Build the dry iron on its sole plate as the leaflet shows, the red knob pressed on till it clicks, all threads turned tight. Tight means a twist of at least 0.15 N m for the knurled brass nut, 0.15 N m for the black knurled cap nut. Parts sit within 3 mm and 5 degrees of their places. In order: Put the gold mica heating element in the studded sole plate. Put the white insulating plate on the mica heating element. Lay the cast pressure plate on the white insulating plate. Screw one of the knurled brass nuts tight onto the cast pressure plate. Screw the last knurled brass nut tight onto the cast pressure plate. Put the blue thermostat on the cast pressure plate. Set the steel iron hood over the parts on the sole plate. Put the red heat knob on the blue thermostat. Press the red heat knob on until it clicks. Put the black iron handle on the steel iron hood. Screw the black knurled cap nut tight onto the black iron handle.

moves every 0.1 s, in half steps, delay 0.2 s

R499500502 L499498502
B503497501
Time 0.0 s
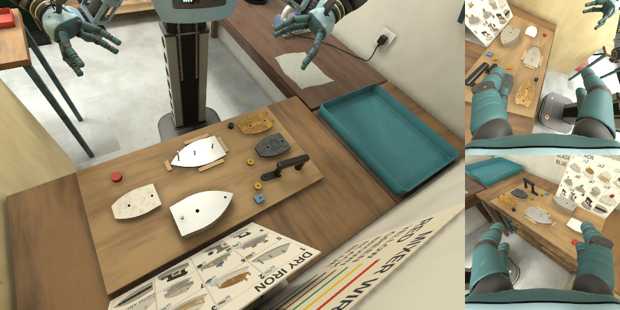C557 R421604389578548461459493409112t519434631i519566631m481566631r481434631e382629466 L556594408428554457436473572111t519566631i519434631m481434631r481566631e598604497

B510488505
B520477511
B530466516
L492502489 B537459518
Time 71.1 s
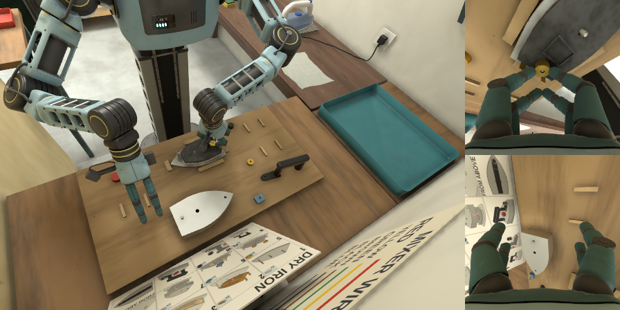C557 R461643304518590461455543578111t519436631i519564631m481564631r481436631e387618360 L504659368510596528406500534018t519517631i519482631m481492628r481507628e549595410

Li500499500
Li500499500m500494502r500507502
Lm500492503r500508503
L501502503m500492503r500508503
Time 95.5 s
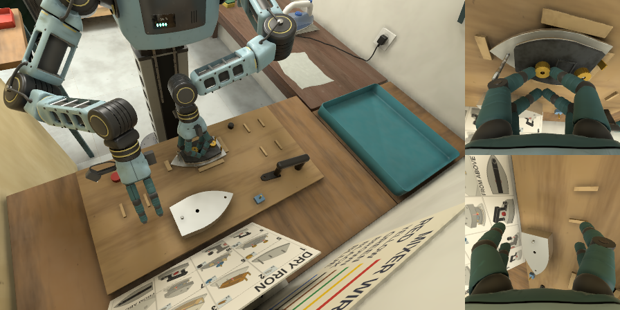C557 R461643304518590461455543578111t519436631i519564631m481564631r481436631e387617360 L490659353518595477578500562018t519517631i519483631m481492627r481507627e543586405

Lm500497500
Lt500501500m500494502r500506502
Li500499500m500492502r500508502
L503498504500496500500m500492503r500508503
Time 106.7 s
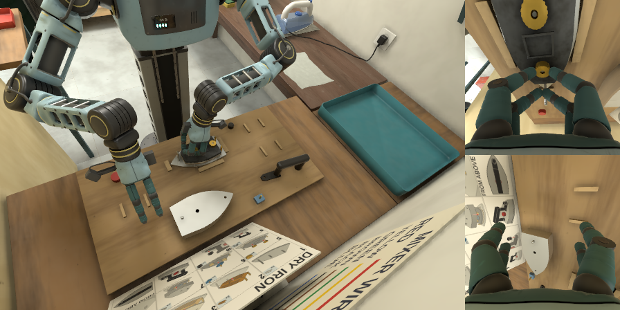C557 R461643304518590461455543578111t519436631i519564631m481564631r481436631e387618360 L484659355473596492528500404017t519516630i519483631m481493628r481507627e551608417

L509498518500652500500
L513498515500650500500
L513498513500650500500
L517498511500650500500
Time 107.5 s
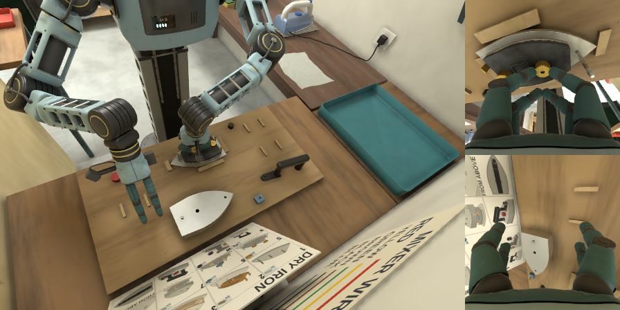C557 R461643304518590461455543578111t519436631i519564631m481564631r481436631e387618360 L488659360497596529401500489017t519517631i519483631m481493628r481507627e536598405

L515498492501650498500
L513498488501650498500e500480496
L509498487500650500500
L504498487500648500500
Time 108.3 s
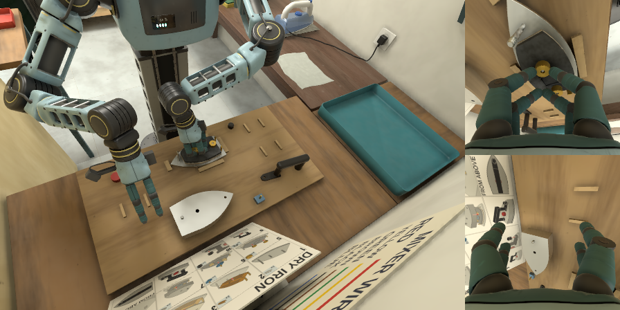C557 R461643304518590461455543578111t519436631i519564631m481564631r481436631e387618360 L492659356529596497507501600017t519517631i519484631m481493628r481507627e536589403

L494500495498598499500t500496499i500506498m500501500r500499500
L496498498500558500500t500501500i500501500m500499500r500499500
Lt500502500i500498500m500498500r500502500
Lt500504500i500496500m500496500r500504500
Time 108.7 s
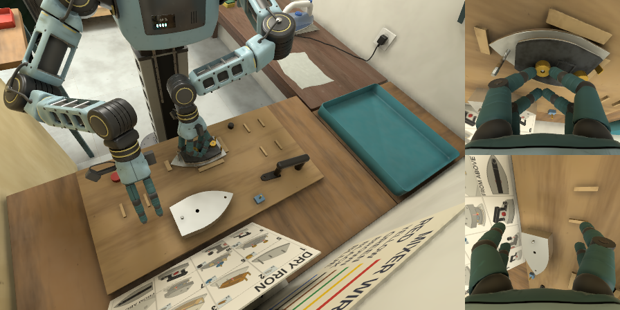C557 R461643304518590461455543578111t519436631i519564631m481564631r481436631e387618360 L491659353520595477574501567017t519517631i519483631m481493628r481507627e542585404

Lt500504500m500496500r500505500
L501500503500500500500t500502500
Lm500492502r500508502
Lt499500500m500491502r500509502
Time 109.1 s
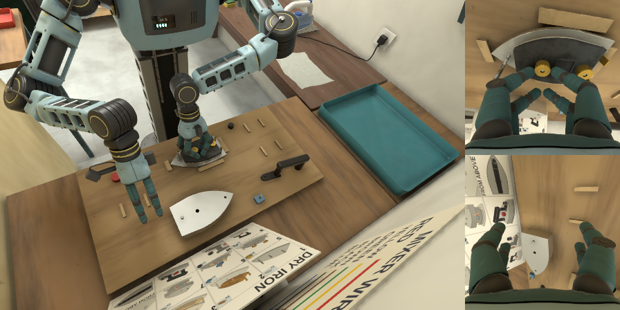C557 R461643304518590461455543578111t519436631i519564631m481564631r481436631e387618360 L490659353517596476581501559025t519521631i519479631m481489628r481511628e543584405

L501498503500496500500i500499500r500508503
L502496505500472500500m500494502r500506502
L505492507500442500500t500501500
L505492512500406500500e469522491
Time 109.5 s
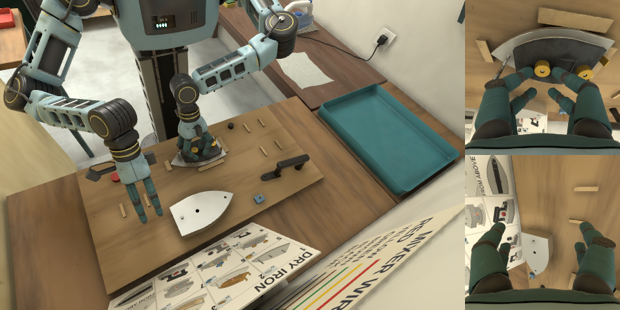C557 R461643304518590461455543578111t519436631i519564631m481564631r481436631e387618360 L491659353517596476580500560026t519521631i519478631m481481630r481519630e543584405

L506494514500380500500
L504496518500366500500r500501500
L504498520500360500500
L499498520500360500500
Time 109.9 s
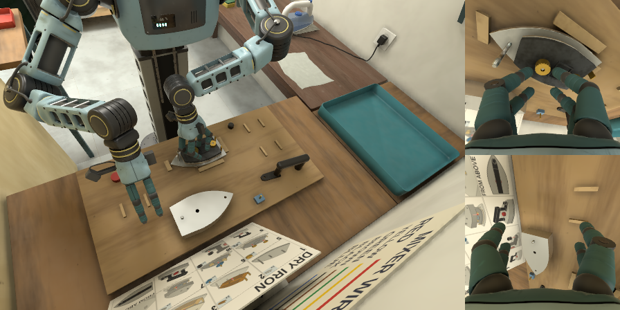C557 R461643304518590461455543578111t519436631i519564631m481564631r481436631e387617360 L491658354525596486547500588028t519522631i519478631m481479631r481521631e539587403

L497498519500360500500
L494500517500360500500
L492500516498360499500
L488500514501360498500
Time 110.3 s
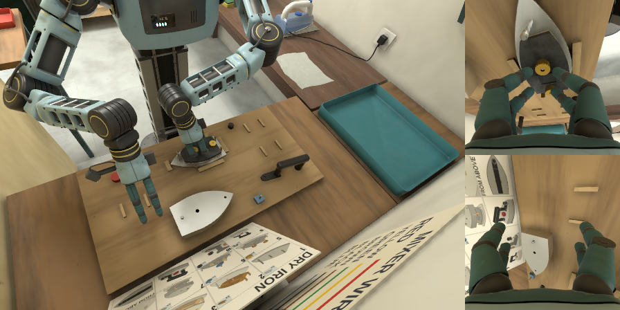C557 R461643304518590461455543578111t519436631i519564631m481564631r481436631e387617360 L492658358526596512458500591028t519522631i519478631m481478631r481522631e532592402

L487498512501360498500
L487498509500360500500
L487500504498360499500
L486500502498360499500e538532521
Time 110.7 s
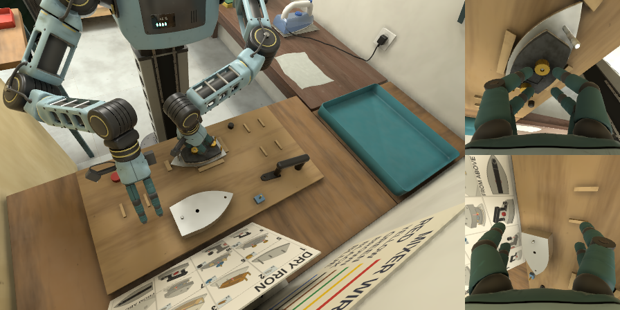C557 R461643304518590461455543578111t519436631i519564631m481564631r481436631e387617360 L489658360512596527409500541028t519522631i519478631m481478631r481522631e532595403

L485500499500358500500e543534526
L487498496500358500500e547534530
L488498492499358502500e548530533
L492498489499360502500e547528537
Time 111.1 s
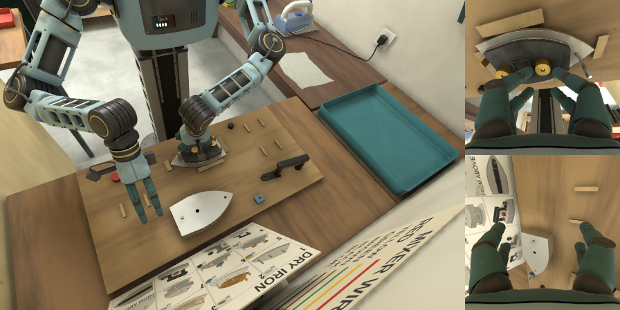C557 R461643304518590461455543578111t519436631i519564631m481564631r481436631e387618360 L486658360489596526408500461028t519522631i519478631m481478631r481522631e539600407

L495498488499360502500e542528537
L497500487500360500500
L500500487500358500500
L502500487499358502500
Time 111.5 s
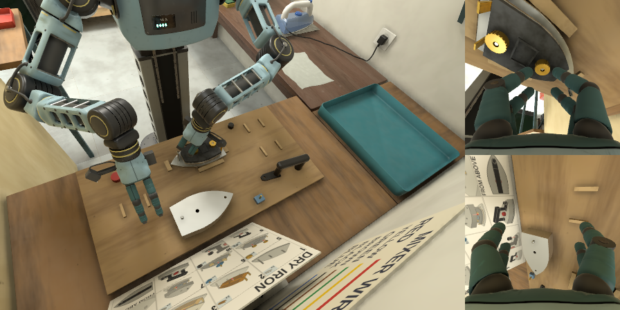C557 R461643304518590461455543578111t519436631i519564631m481564631r481436631e387618360 L484658358473596509466500406028t519522631i519478631m481478631r481522631e547605413

L506498487499358502500
L507498490499360502500
L512498490499360502500
L513500493499358502500
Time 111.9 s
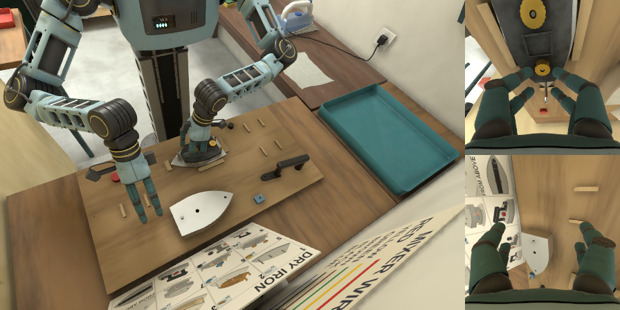C557 R461643304518590461455543578111t519436631i519564631m481564631r481436631e387618360 L484658355475596486546499411028t519522631i519478631m481478631r481522631e551608418

L515500496499360502500t500496500i500505500m500505500r500495500
L513504500500376500500
L513506502500404500500t500496500i500505500m500505500
L504506502498468499500t499500500i500501500m500501500r500499500
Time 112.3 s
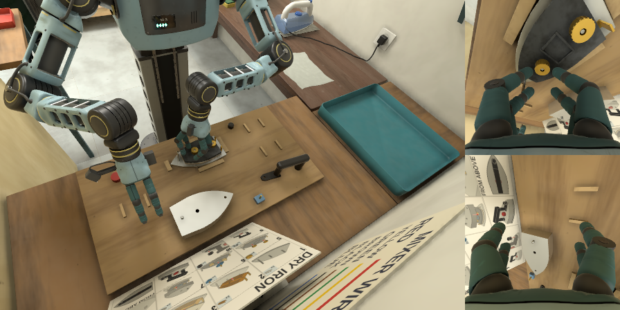C557 R461643304518590461455543578111t519436631i519564631m481564631r481436631e387618360 L487658353492596472596500472026t519522631i519479631m481479631r481521631e549612418

L496502503500536500500t500497499i500506498m500506498r500495498
L491502504500596500500t500494498i500511496m500510496r500490497
L487500507500628500500t500491497i500513495m500513495r500488496
L486500511500644500500
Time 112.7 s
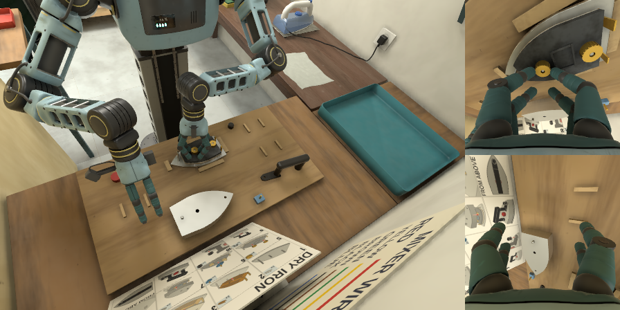C557 R461643304518590461455543578111t519436631i519564631m481564631r481436631e387618360 L488659352501596471600500503020t518519631i519482631m481484631r481517631e545614418

L487498513500650500500i500513495r500494498
L490498515499652502500m500503499r500497499
L494498517501652503500
L497498519501652503500
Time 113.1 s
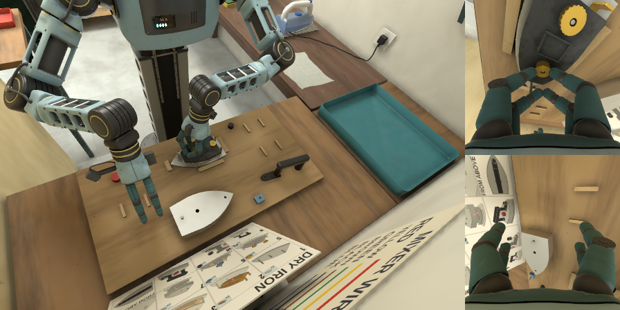C557 R461643304518590461455543578111t519436631i519564631m481564631r481436631e387618360 L485659354481596479573499432017t518517630i519484630m481494627r481507628e551610418

L499498520500652500500
L504498520500650500500
L506498519500650500500
L510498516500650500500
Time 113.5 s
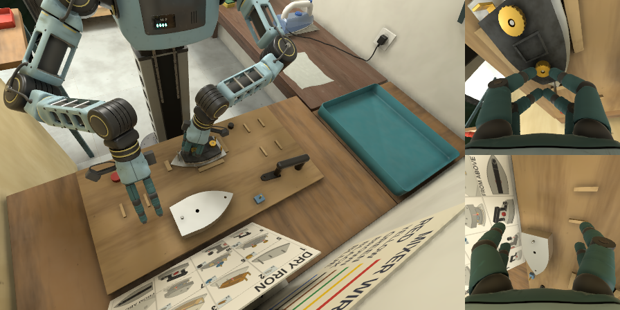C557 R461643304518590461455543578111t519436631i519564631m481564631r481436631e387618360 L484659357471596502494500400016t518517630i519484630m481494627r481507628e549605414

L513498513499652502500
L514498512499652502500
L516498508500650500500
L515498505500636500500
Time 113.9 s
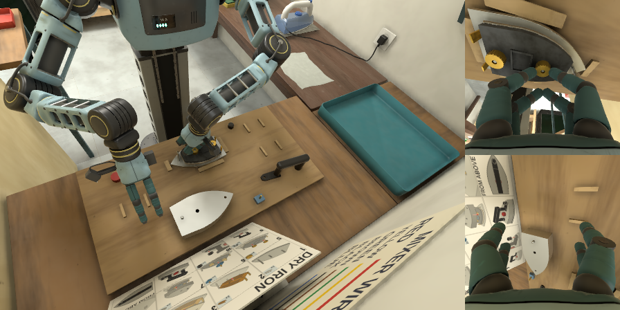C557 R461643304518590461455543578111t519436631i519564631m481564631r481436631e387618360 L486659360486596525414500450016t518517630i519484630m481494627r481507628e539599407

L514498503500616500500t500494498i500510497m500502499r500498499
L508498502500578500500t500498500i500503499m500501500r500499500
L505500503500542500500t500501500i500499500m500499500r500501500
Lt500503500i500497500m500497500r500503500
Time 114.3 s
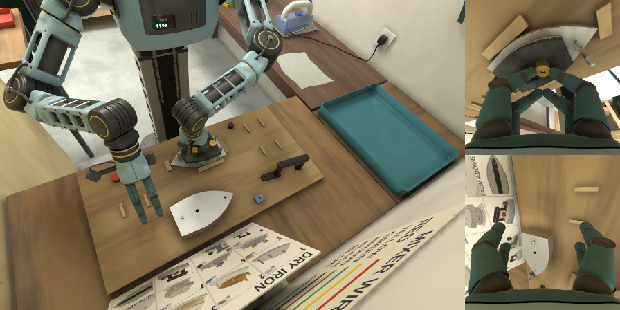C557 R461643304518590461455543578111t519436631i519564631m481564631r481436631e387618360 L489659360505596529401500517016t518517630i519484631m481494627r481507628e534596404

Lt500504500i500497500m500496500r500504500
hold
Lt500501500m500493501r500506501
Li500499500m500491502r500508502
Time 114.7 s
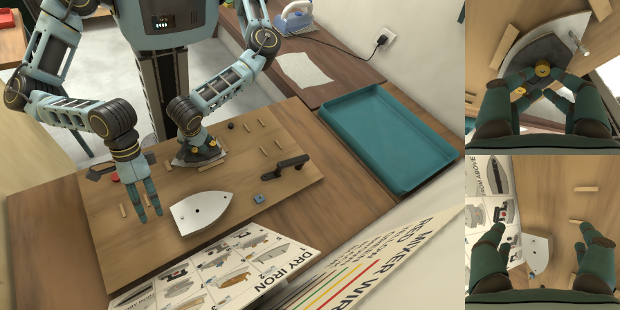C557 R461643304518590461455543578111t519436631i519564631m481564631r481436631e387618360 L489659360510596527406500535022t518519630i519481631m481492627r481510628e533595403

L501498503t500501501i500499500m500491503r500508502
Li500499500m500493503r500507502
L501502503i500499500m500495502
Lt500495500i500505500m500503501r500498501
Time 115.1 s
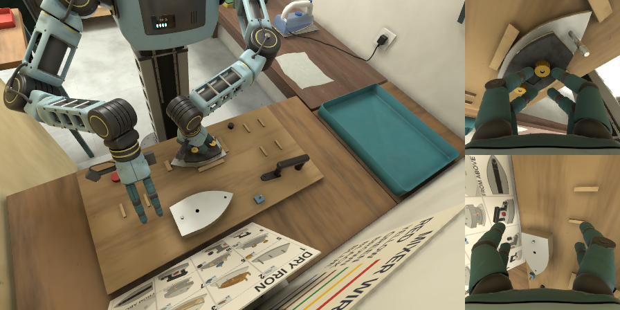C557 R461643304518590461455543578111t519436631i519564631m481564631r481436631e387618360 L489659360510596527406500535025t518521630i519479631m481484629r481517629e533595403

Li500505500
Lt500495500i500505500m500505500
L501500503t500499500i500501500m500505500r500496500
Lm500505500r500495500
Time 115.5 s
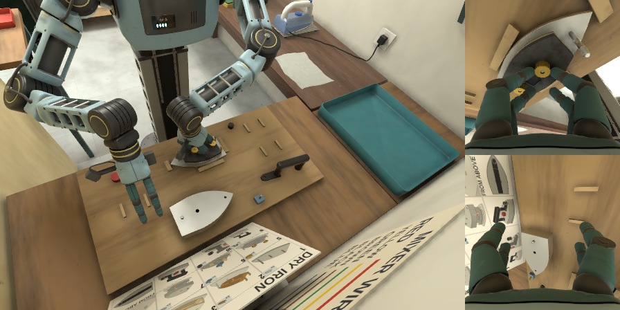C557 R461643304518590461455543578111t519436631i519564631m481564631r481436631e387618360 L489660360510596527406500535020t518518631i519482631m481483631r481518631e533595403

Lm500505500
Lm500505500r500495500
Lm500505500r500495500
Lm500505500r500495500
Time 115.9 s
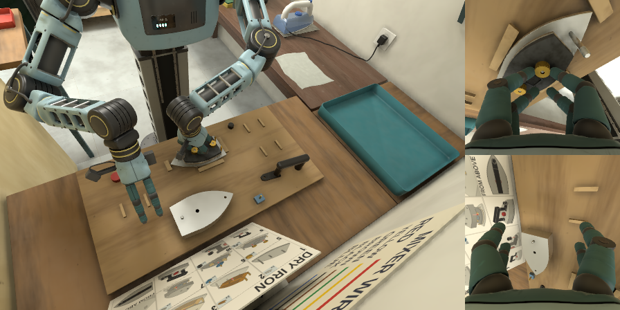C557 R461643304518590461455543578111t519436631i519564631m481564631r481436631e387618360 L489660360510596527406500535020t518518631i519481631m481489631r481513631e533595403

Lm500505500r500495500
Lr500495500
Lt500499500i500502500m500501500r500499500
Lt500492497i500513496m500511494r500490495
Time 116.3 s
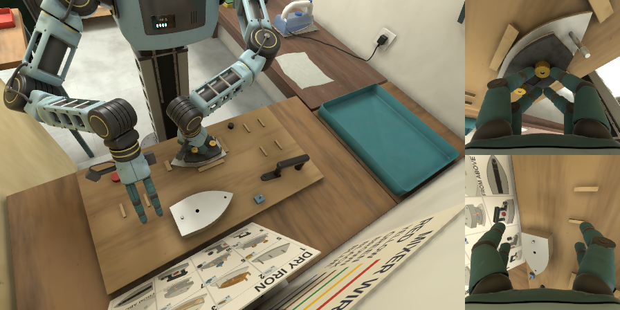C557 R461643304518590461455543578111t519436631i519564631m481564631r481436631e387618360 L489660360510596527406500535020t518518631i519481631m481493631r481509631e533595403

Lt500485494i500523490m500521487r500480488
Lt500480491i500529485m500527482r500474483
hold
L502500501500514500500
L504500500500540500500
L508502497500572500500
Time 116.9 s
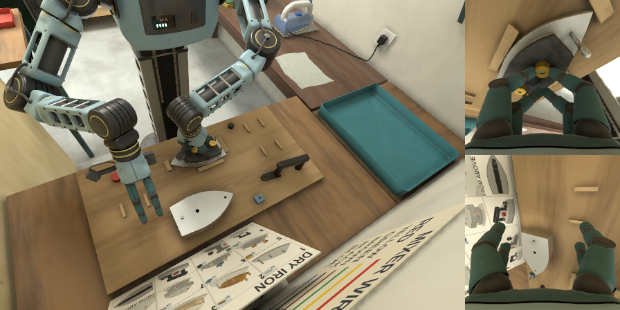C557 R461643304518590461455543578111t519436631i519564631m481564631r481436631e387618360 L489660360510596527406500535016t518516630i519484631m481496630r481506630e533595403

L509502496500596500500e493492496
L510502494500610500500
L509500491500616500500
L507500490500612500500
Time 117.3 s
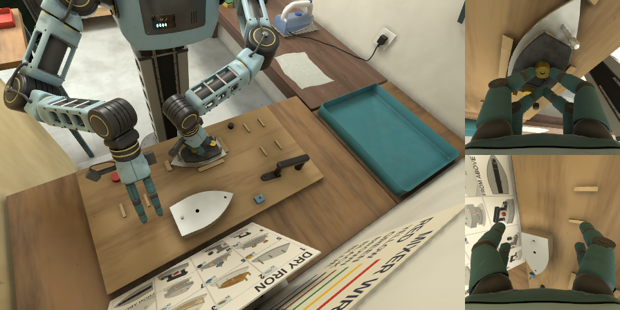C557 R461643304518590461455543578111t519436631i519564631m481564631r481436631e387618360 L491660359520596521428500569015t518516630i519484631m481496630r481506630e532594402

L504500491500602500500
L504500493500576500500
L502500496500546500500
hold
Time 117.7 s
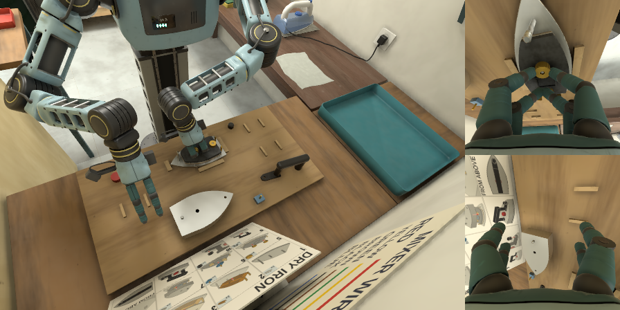C557 R461643304518590461455543578111t519436631i519564631m481564631r481436631e387618360 L492660357528596507476500597016t519516630i519484631m481496630r481506630e533591402

hold
hold
hold
L500500500500514500500
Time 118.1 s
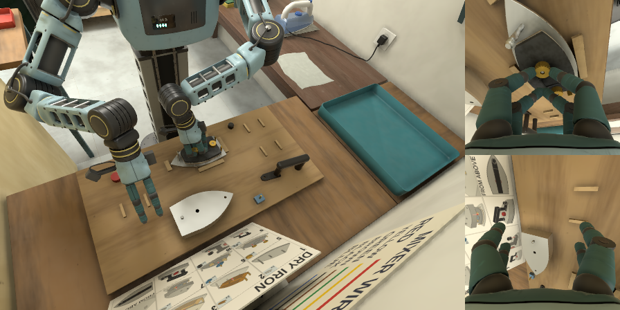C557 R461643304518590461455543578111t519436631i519564631m481564631r481436631e387618360 L492660357529596501496500600016t519516630i519484631m481496630r481506630e534590402

L500500500500524500500
L500500500500524500500
hold
hold
hold
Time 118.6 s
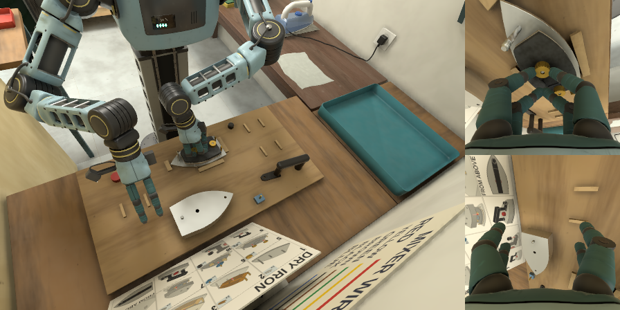C557 R461643304518590461455543578111t519436631i519564631m481564631r481436631e387618360 L492660356529596498505500600016t519516630i519484631m481496630r481506630e535589402

L500502500500516500500
L498502499500528500500
L498500499500526500500
L500500500
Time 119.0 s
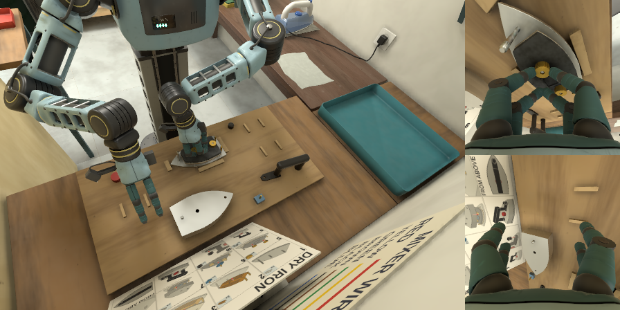C557 R461643304518590461455543578111t519436631i519564631m481564631r481436631e387618360 L492660356529596497511500599016t519516630i519484631m481496630r481506630e536589403

hold
hold
Lt499486495i501522490m500520488r500481489
Lt500495499i500508498m500507497r500493497
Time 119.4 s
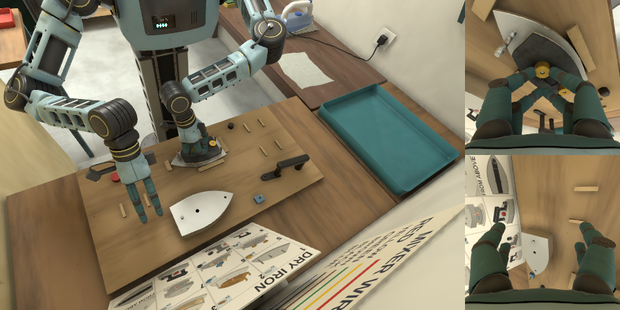C557 R461643304518590461455543578111t519436631i519564631m481564631r481436631e387618360 L492660356529596495519500598016t519516630i519484631m481496630r481506630e536588403

Lt500501500i500499500m500499500r500501500
Lt500503500i500497500m500497500r500503500
Lt500505500i500495500m500495500r500505500
Lt499508500i500493499m500485500r500513500
Lt499508500i500492499
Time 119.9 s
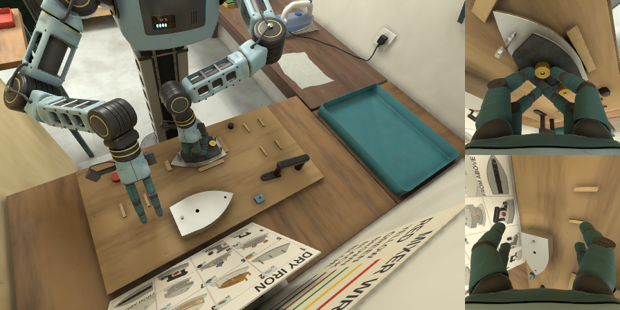C557 R461643304518590461455543578111t519436631i519564631m481564631r481436631e387618360 L492660356529596494520500598021t519519631i519481631m481493631r481509630e536588403

Lt499509500r500510500
Lt499508501i500501500
hold
Li500504500m500499500
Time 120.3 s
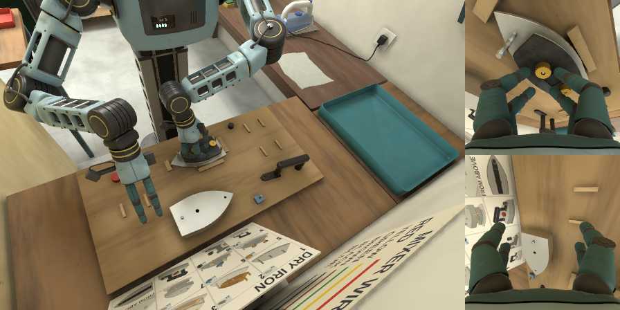C557 R461643304518590461455543578111t519436631i519564631m481564631r481436631e387618360 L492660355529596494520500598035t518526630i519474630m481479631r481521631e536588403

L501498503t500500501i500502500m500499500
L501498503498498499500t501498500
L500496504498478499500t501497500
L501498507500452500500t501497500
L499498511500422500500t500497500
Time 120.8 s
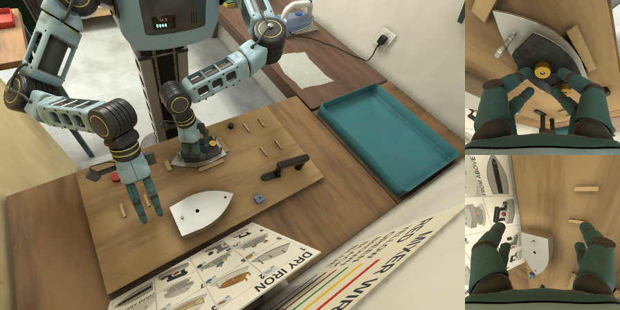C557 R461643304518590461455543578111t519436631i519564631m481564631r481436631e387618360 L492660356529596494520500598036t518529631i519477631m481478631r481522631e536588403

L500498513500402500500t500495500
L496498516500390500500
L496498516500386500500
L495500515500386500500e491528504
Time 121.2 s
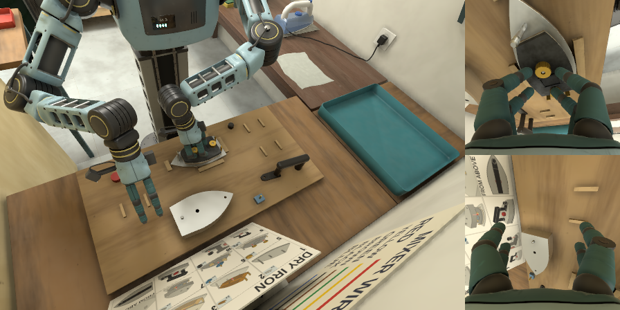C557 R461643304518590461455543578111t519436631i519564631m481564631r481436631e387618360 L492660357529596505483500598032t519525631i519477631m481478631r481522631e533590402

L494500513498388499500
L492500512498400499500
L492500507498416499500t500495500i500504500m500505500r500496500
L495498506500446500500
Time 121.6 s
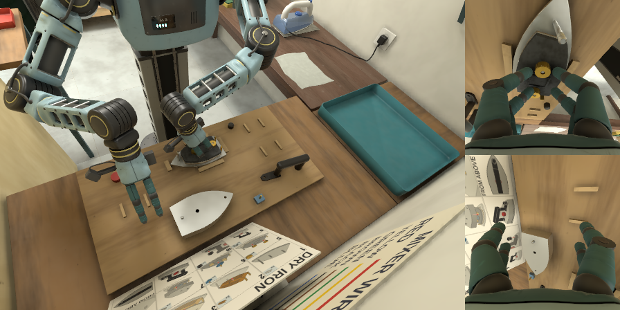C557 R461643304518590461455543578111t519436631i519564631m481564631r481436631e387618360 L490660360518596523421500561029t519522631i519477631m481478631r481522631e532595403

Lt500495500
Lt500499500i500504501m500505501r500496501
Lm500504500
Li500499500m500505500r500496500
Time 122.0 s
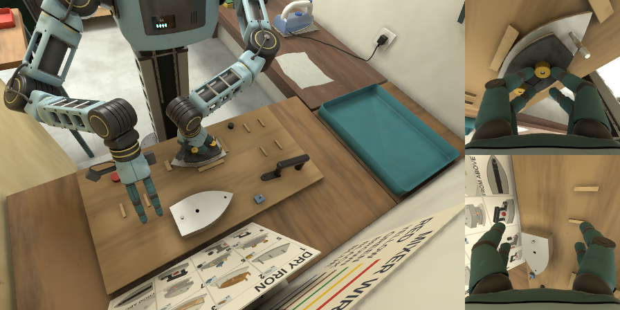C557 R461643304518590461455543578111t519436631i519564631m481564631r481436631e387618360 L489660360510596528406500534022t519519632i519480631m481483631r481518631e533596403

Lm500506500r500495500
Lr500494500
Lm500505500
Lm500506500r500495500
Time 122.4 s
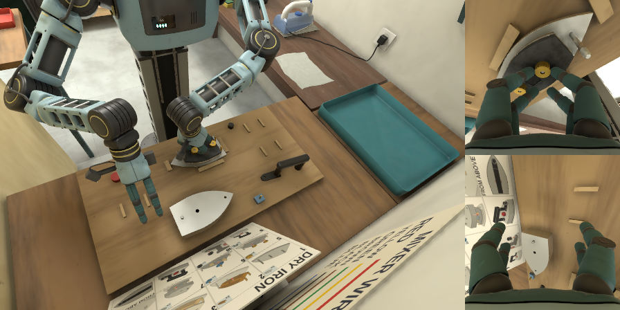C557 R461643304518590461455543578111t519436631i519564631m481564631r481436631e387618360 L489660360510596528406500534023t519519632i519480631m481488631r481514631e533596403

Lm500506500r500495500
Lr500495500
Lt500495499i500505499m500505498r500495498
Lt500488496i500516495m500515492r500485492
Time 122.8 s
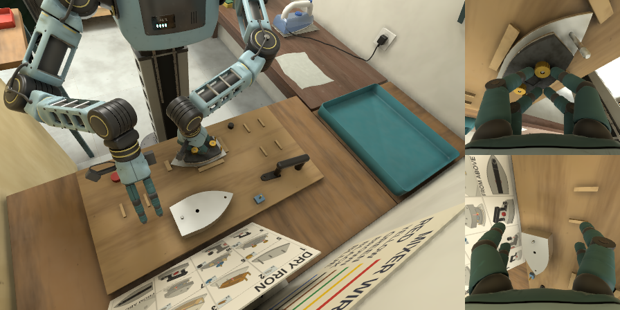C557 R461643304518590461455543578111t519436631i519564631m481564631r481436631e387618360 L489660360510596528406500534023t519519632i519480631m481494632r481508632e533596403

Lt500482492i500525489m500524484r500476485
Lt500481491i500527487m500526482r500474483
L501500503500504500500t500480491i500528486m500526482
L504500500500526500500t500481492m500526483
L507502499500554500500r500474484
L511502496500584500500
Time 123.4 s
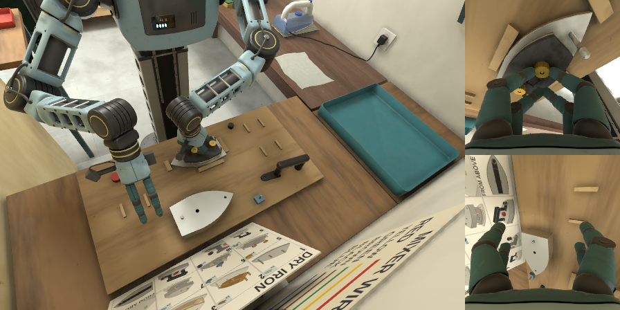C557 R461643304518590461455543578111t519436631i519564631m481564631r481436631e387618360 L489660360511596527407500537017t519516630i519482630m481496630r481506630e532596403

L512502495500604500500
L511500492500616500500
L509500491500618500500
L508500493500608500500
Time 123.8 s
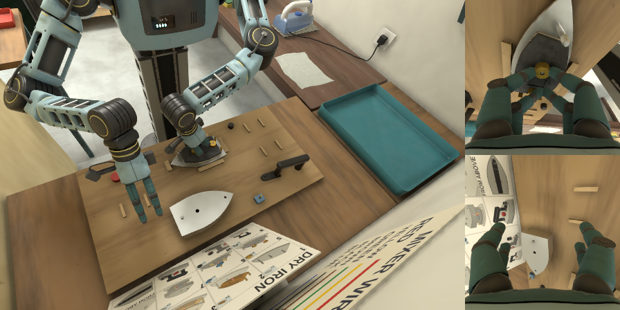C557 R461643304518590461455543578111t519436631i519564631m481564631r481436631e387618360 L491660359523596518440500580016t520515630i519483630m481496630r481506630e532593402

L506500492500592500500
L504500496500562500500
hold
hold
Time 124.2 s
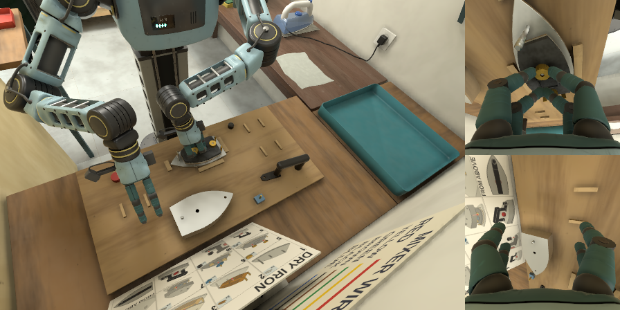C557 R460643304518590461455543578111t519436631i519564631m481564631r481436631e387618360 L491660357529596504488500599014t520515630i519484630m481496630r481506630e533591402

hold
hold
L509500500499512497500
L510500498499524497500
L510500498501524498500t498484493i501526486
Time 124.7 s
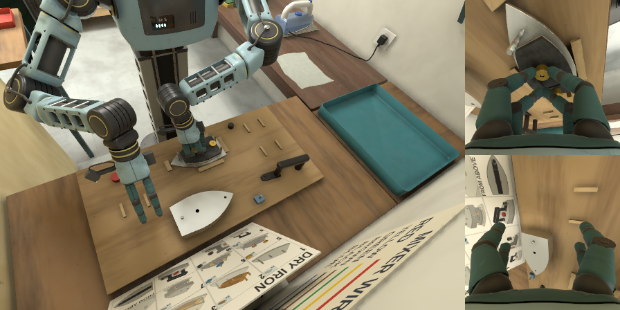C557 R461643304518590461455543578111t519436631i519564631m481564631r481436631e387618360 L491660357529596501497500600014t520514630i519484630m481496630r481506630e534590402

L511500501500514500500i502526486
Li502526486
Li502526486
Li502527486
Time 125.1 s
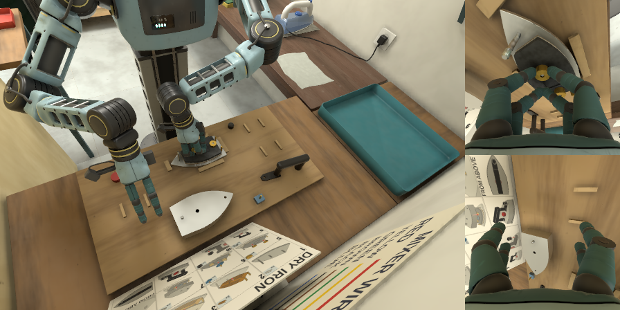C557 R461643304518590461455543578111t519436631i519564631m481564631r481436631e387618360 L491660356529596498508500600013t521514630i519484630m481496630r481506630e535589402

Li502527486
Lt499492497i501514494m500514493r500486493
L511498501t500501500i500500499m500499500r500499500
Lt500502500i500498500m500498500r500502500
Lt499504500i500496500m500496500r500504500
Lt499507500i500493500m500488499r500513499
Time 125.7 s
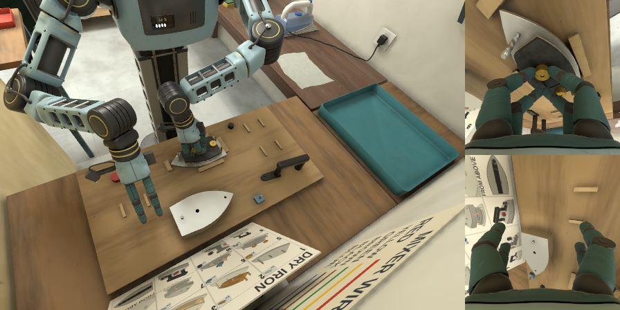C557 R461643304518590461455543578111t519436631i519564631m481564631r481436631e387618360 L491660356529596497509500600016t521515630i519482630m481494631r481507631e535589402

Lt499508501i500492501m500486500r500513500
Lt498506501i500497500m500488500
Lt499500500i500502500m500493500
Lt499499500i500503500r500503500
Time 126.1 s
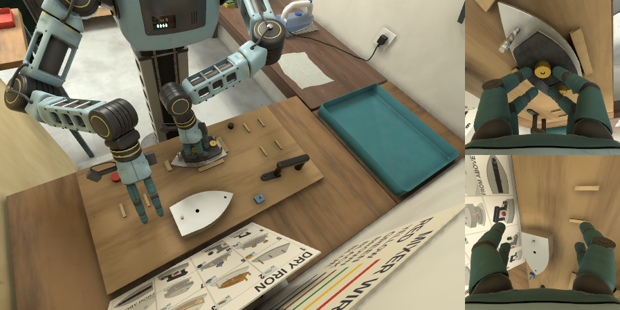C557 R461643304518590461455543578111t519436631i519564631m481564631r481436631e387618360 L492660356529596497508500600031t520523630i519475631m481483631r481518631e535589402

Lm500498500
hold
hold
L499488502498498499500t499500501
